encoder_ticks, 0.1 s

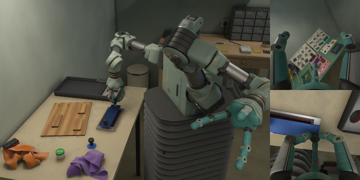R joints 98 68 -101 141 -125 104 1, 325 -291 78, 3 -1 -100, -77 -64 -1, 23, tips 0 -20 146, 17 10 146, -17 10 146. L joints 144 13 65 133 60 144 83, 245 600 480, 87 49 -7, 48 -87 -13, 142, tips 0 82 147, 71 -41 147, -71 -41 147. Torso joints 295. Base. Camera 601 1049 915, -25 -83 -49, -96 29 -2
3164,2819,901,3650,625,3226,2056,23,0,-20,146,17,10,146,-17,10,146,3690,2194,2790,3560,2730,3682,2996,142,0,82,147,71,-41,147,-71,-41,147,295,0,0,2048

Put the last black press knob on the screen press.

3157,2820,898,3650,618,3220,2059,8,0,-7,140,3,1,138,-3,1,139,3690,2194,2790,3560,2730,3682,2996,142,0,82,147,71,-41,147,-71,-41,147,295,0,0,2048
